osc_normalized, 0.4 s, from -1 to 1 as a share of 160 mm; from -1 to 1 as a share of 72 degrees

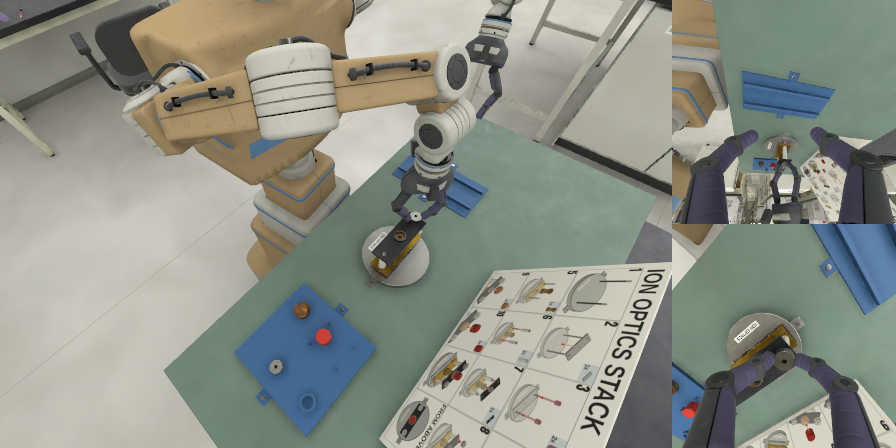R 427 -68 115, 0 -1 -100, 75 66 -1, 19, tips 0 -18 146, 0 18 146. L 388 232 171, 7 -50 -86, 99 15 0, 60, tips 0 39 146, 0 -38 146. Base. Camera 519 -442 663, -34 41 -85, 81 58 -5

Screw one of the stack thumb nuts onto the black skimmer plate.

[0.001, 0.002, -0.001, 0.000, -0.002, -0.192, 0.57, 0.000, -0.110, 0.033, 0.000, 0.122, 0.037, 0.000, 0.000, 0.000, 0.000, 0.000, 0.000, 0.04, 0.000, 0.000, 0.000, 0.000, 0.000, 0.000, 0.000, 0.000, 0.000]
